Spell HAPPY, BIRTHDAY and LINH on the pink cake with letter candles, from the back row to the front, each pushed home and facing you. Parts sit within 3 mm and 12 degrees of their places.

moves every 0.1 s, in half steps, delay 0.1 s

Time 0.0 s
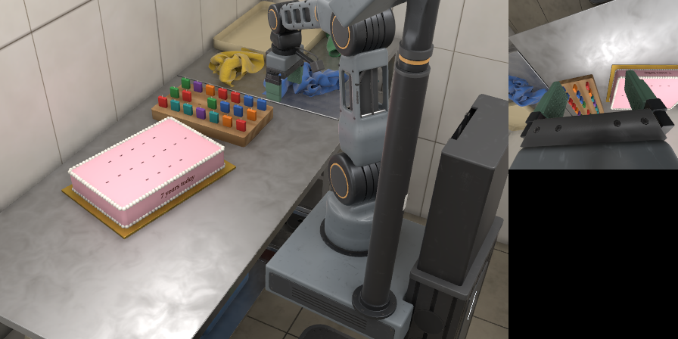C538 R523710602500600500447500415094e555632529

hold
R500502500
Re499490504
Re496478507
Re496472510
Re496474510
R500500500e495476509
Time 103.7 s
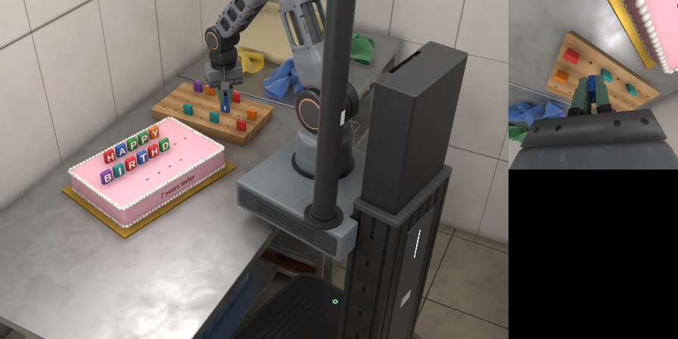C538 R478741636501600501401501488011e521631594

R412502418499574502500
R415506418497574501500
R420508421497572501500
R427510428499564502500
R447510446499548502500
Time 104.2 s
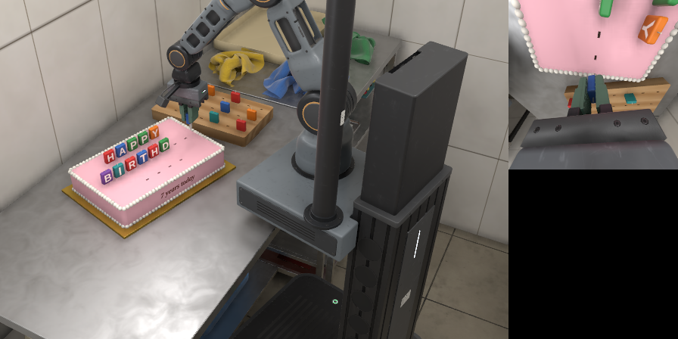C538 R456742614501600500415501553011e510634587

R467508466499530502500
R484504485499514502500
hold
R500500500
hold
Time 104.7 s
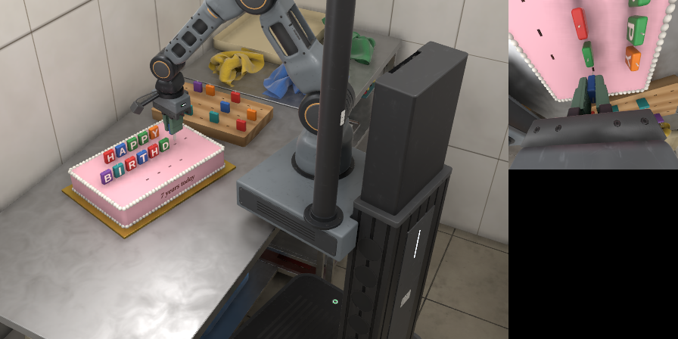C538 R450744608500600500427500568011e507635586

hold
R500506500
R500514500
R500524500500502500500
R500530500
R502530501
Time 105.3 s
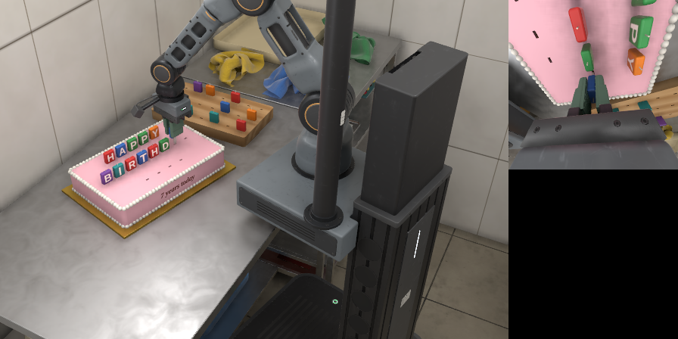C538 R450749608500600500428500569011e504637587

R502526501
R500520500
R500514500500500500517
R500506500
hold
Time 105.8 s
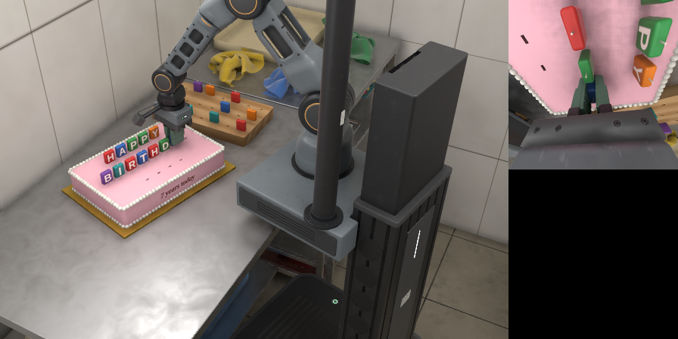C538 R450753608500600499428500569011e502639588

hold
hold
hold
hold
hold
R500488500
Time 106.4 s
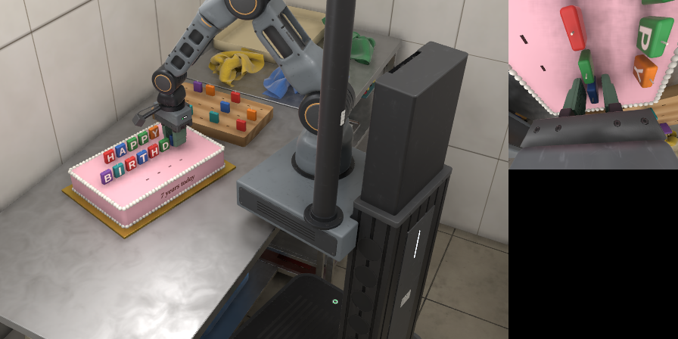C538 R450753608500600499428500569028e502639588

R502476501
R502462501500498500500
R504456505500494500500
R520464518500478500500
R543478536501458498500
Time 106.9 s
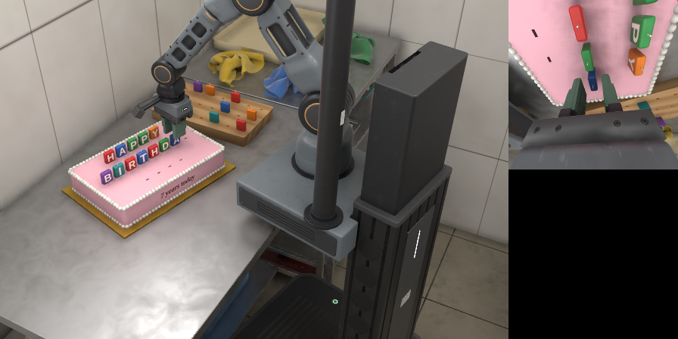C538 R451745609500600500425500566028e508635587

R570490558501432498500
R589498575500412500500
R598506584500402500500
R598510584502400501500
R598518581503400499500
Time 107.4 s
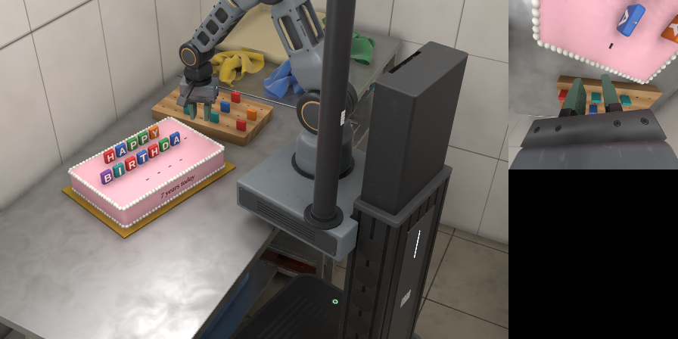C538 R472744627500600499400500498028e519631593

R599528582501398498500
R596534583501402498500
R591534579503408499500
R570526561503428499500
R547516538501454498500
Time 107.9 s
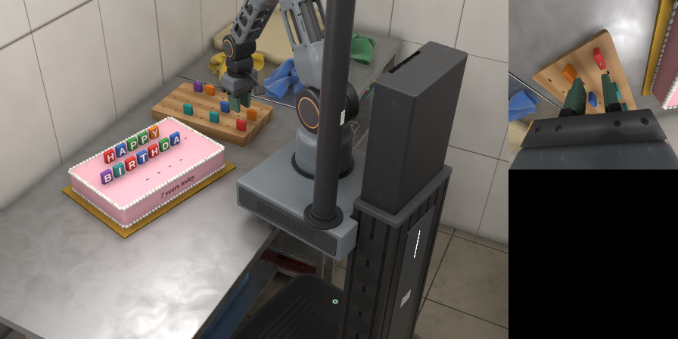C538 R498751648499600499439499421028e526634605

R521508519501476498500
R507504507
hold
hold
R498510499
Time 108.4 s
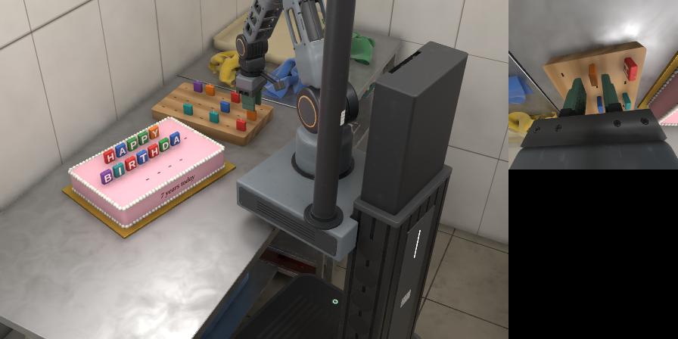C538 R502753652500600500452499412028e527635607

R498524499
R500536500
R499540502500500500472
R500530500
R500516500
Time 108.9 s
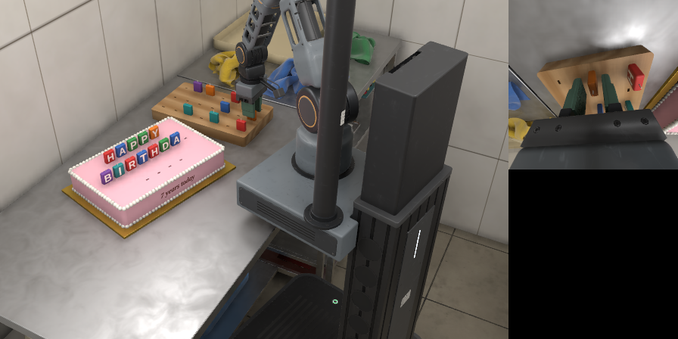C538 R502761652500600499452499412028e524639612

R500506500
hold
hold
hold
hold
R500486500
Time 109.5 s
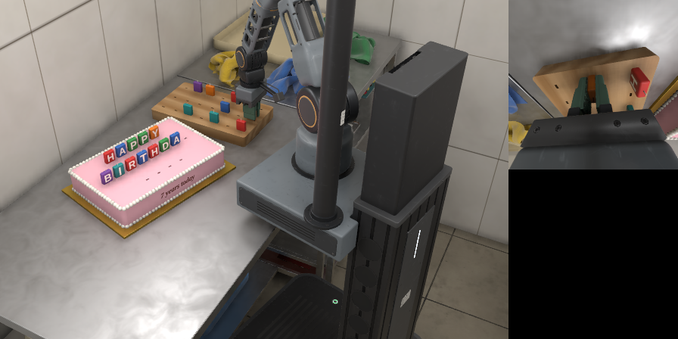C538 R502762652500600500452500412011e523639613

R500468500
R500444500
R500428500
R500424500
R499434497500504500500
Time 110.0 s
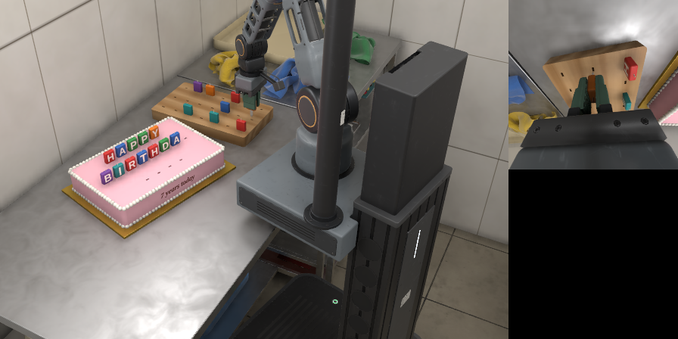C538 R502749652500600500452500412011e529632603

R486458488500516500500
R468482476500534500500
R439496458500562500500
R419500444500586500500
R410500436499598502500
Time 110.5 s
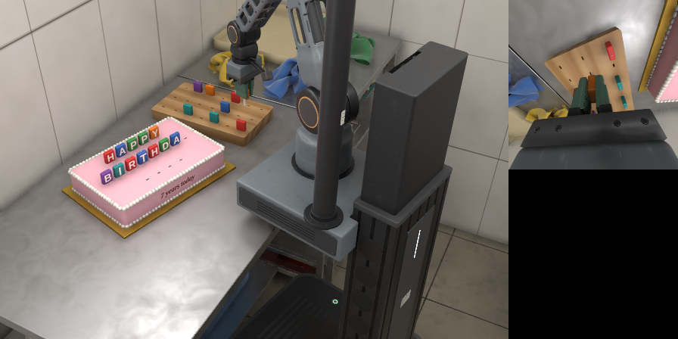C538 R492741645500600500424501435011e526630596

R408500432499602502500
R406502428499606502500
R405506426499608502500
R411510425499604502500
R423512428499596502500
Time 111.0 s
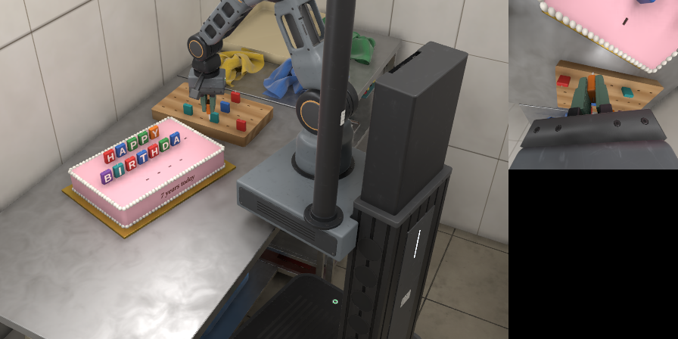C538 R467741626501600501404501527011e515632591

R444510444499572502500
R465506465499546502500
R485504483499524502500
R494502494
hold
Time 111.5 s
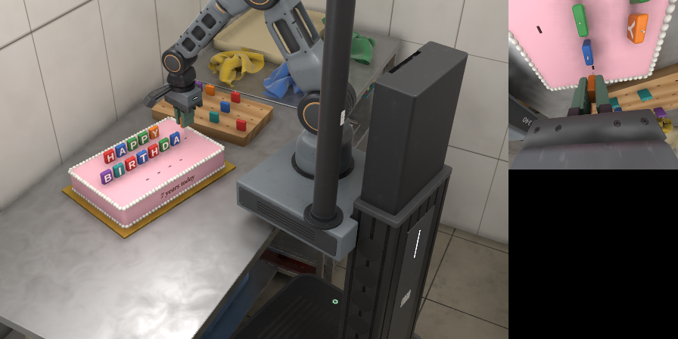C538 R456743615500600500428500569011e511634588

hold
R500508500
R499516502
R499524502
R499528502
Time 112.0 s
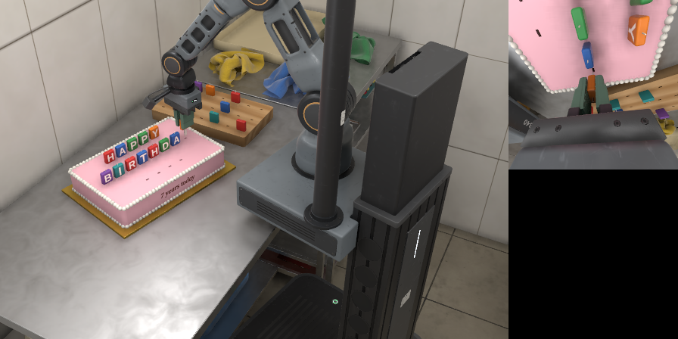C538 R456746615500600500428500569011e509635589

R500530500
R500528500
R500520500
R500514500500498500517
hold
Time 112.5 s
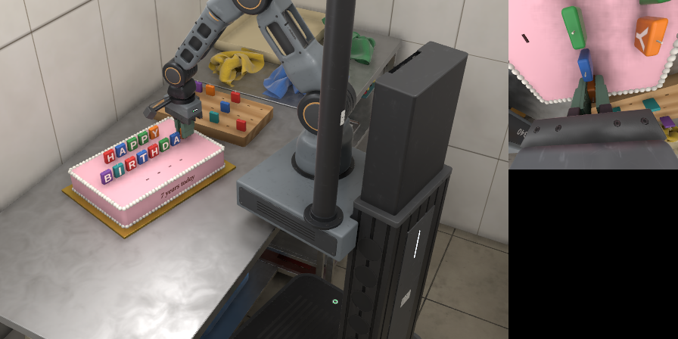C538 R456753615500600500427500569011e505638591

hold
hold
hold
hold
hold
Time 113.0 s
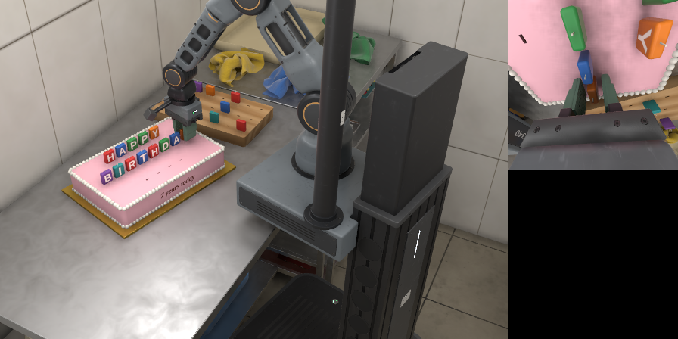C538 R456753615500600500427500568028e505638591

hold
R500488500
R500476500
R502462501
R501456506500496500500
R505466525500484500500
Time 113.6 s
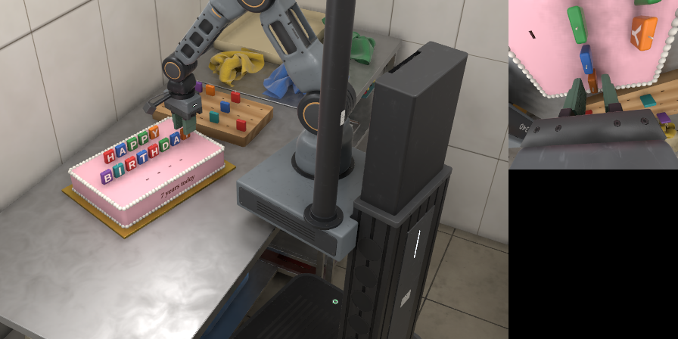C538 R456746615500600500426500567028e509635589

R509480549500466500500
R515490579500444500500
R518498603500426500500
R520500616500418500500
R521502617501414498500
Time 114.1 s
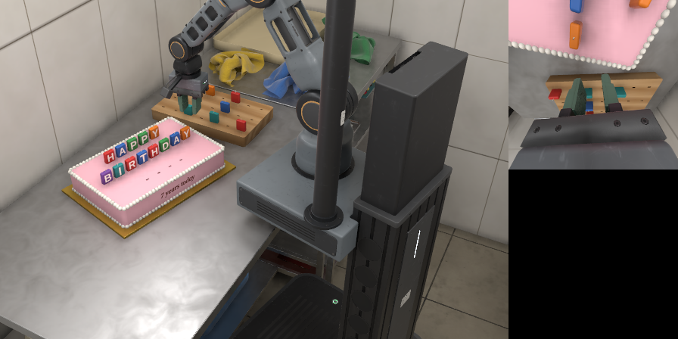C538 R460743638500600499402500519028e511637599

R522504620503412499500
R524510621502414501500
R522522620502414501500
R520530619503414499500
R519534613503418499500
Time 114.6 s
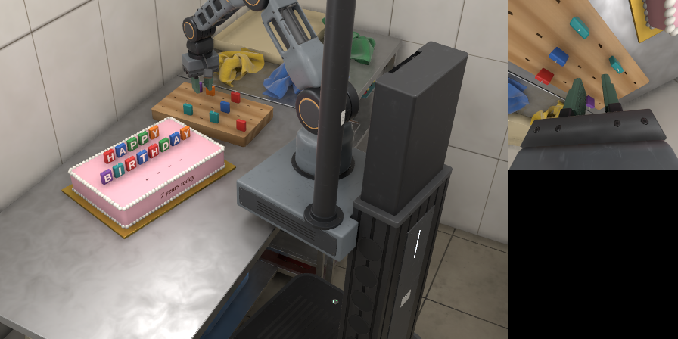C538 R466747670500600499419499442028e510649616

R518532603501426498500
R514524576501444498500
R509516549503464499500
R503508521502484501500
hold
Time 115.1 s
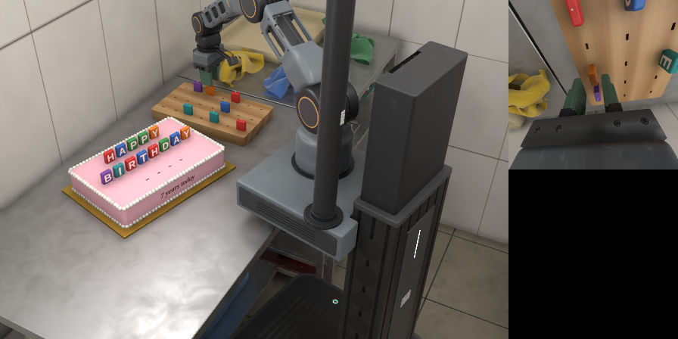C538 R469753688500600500452500412028e510660627

hold
hold
hold
hold
R498512499
R499524497500498500500
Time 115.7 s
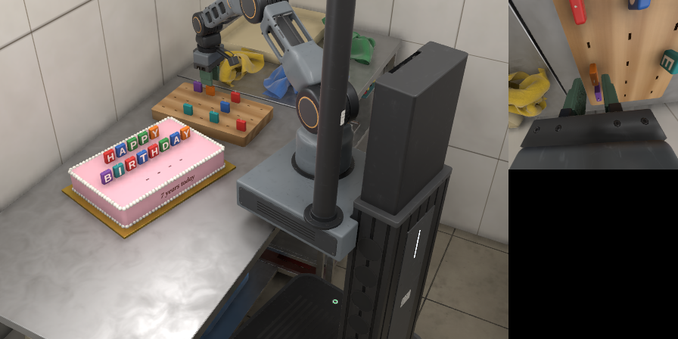C538 R469753688500600500452500413028e510661627

R499536497
R498540499500500500472
R498532499
R500516500
R500506500
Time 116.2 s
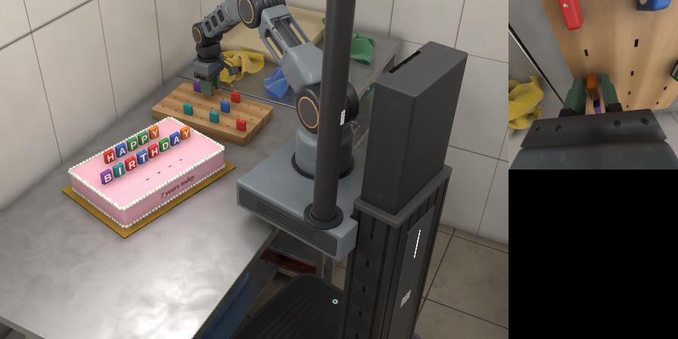C538 R469762687500600500452500412025e508665629

hold
hold
hold
hold
R500484500
R500466500
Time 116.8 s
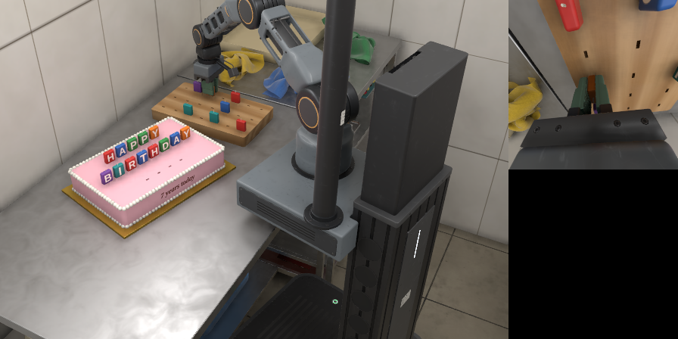C538 R469762687500600500452500412011e508664628

R500444500
R500430500
R500426500
R501432496
R499458476500508500500
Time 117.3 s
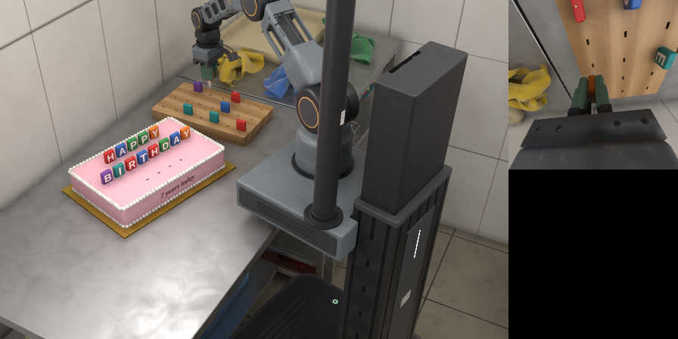C538 R469745687500600500452500412011e511656624

R497480450500520500500
R491494412500534500500
R487500381500546500500
R486500361498552499500
R485500351498556499500
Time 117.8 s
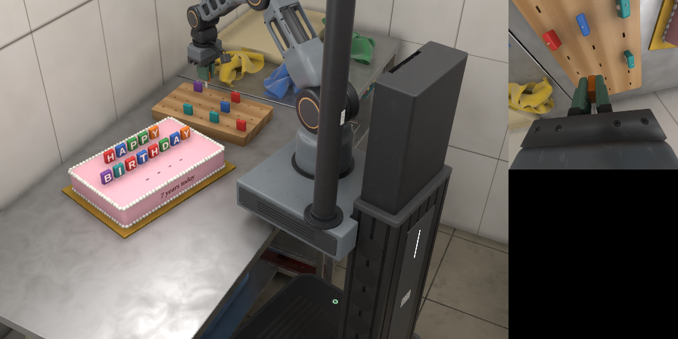C538 R467741665500600501429500430011e512642609

R485500351497556501500
R485500351497556501500
R485500351497558501500
R485500351499558502500
R484500350499556502500
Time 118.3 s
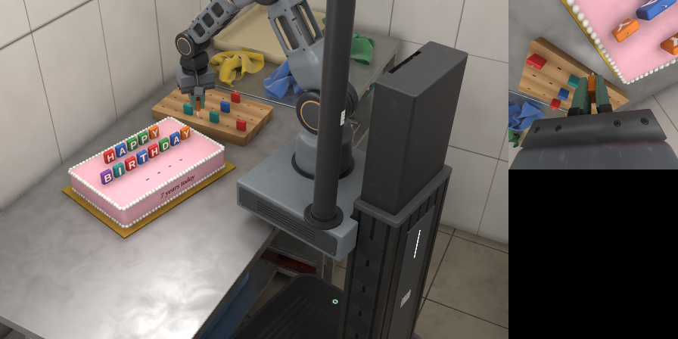C538 R463741625500600500403500476011e515632589

R479500354497556501500
R466500365497558501500
R452502380498558499500
R435502395497558501500
R425504407497556501500
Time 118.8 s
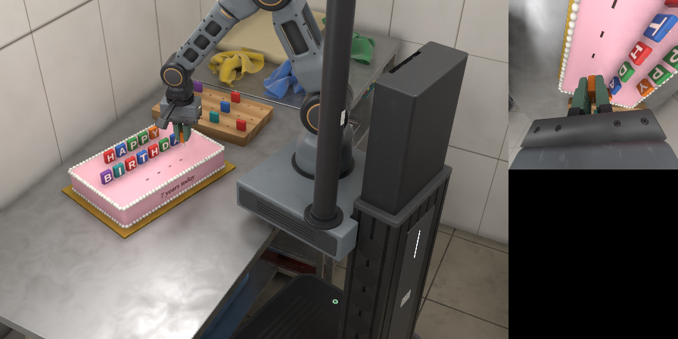C538 R454741589500600501404500529011e512631577

R422508415497554501500
R425510424499550502500
R445510445499536502500
R465506465499522502500
R484502485500512500500
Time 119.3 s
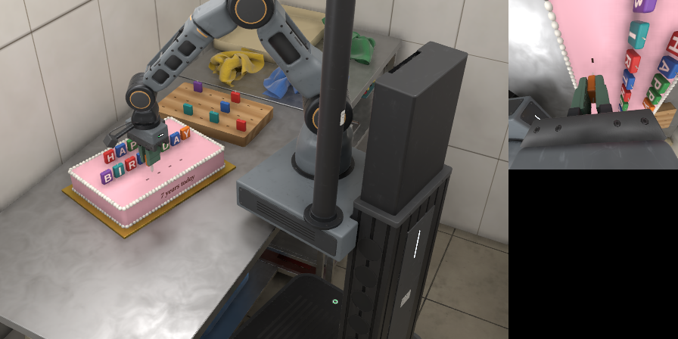C538 R437743569500600500426500567011e501637570

R493500496
hold
hold
R501510503
R502520504499498502500
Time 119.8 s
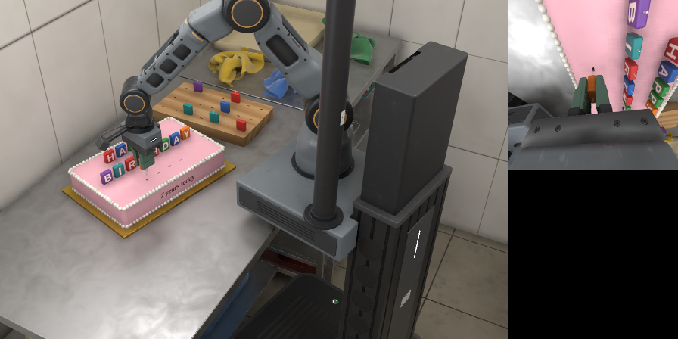C538 R436744569500600500427500569011e500638570

R502526501
R500528500
R500528500
R500528500
R500522500
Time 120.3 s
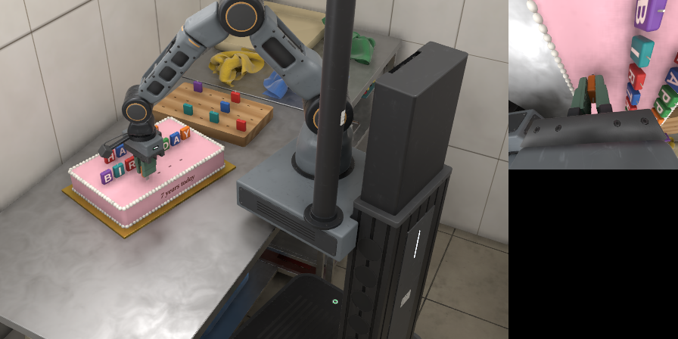C538 R436751569499600500427500568011e496641570

R500514500500500500517
R500506500
hold
hold
hold
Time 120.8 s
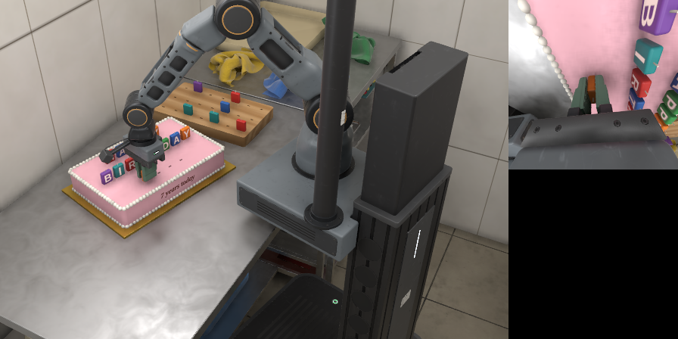C538 R436753569500600500427500568016e495642570

R499500502500500500500
hold
hold
hold
R503486499
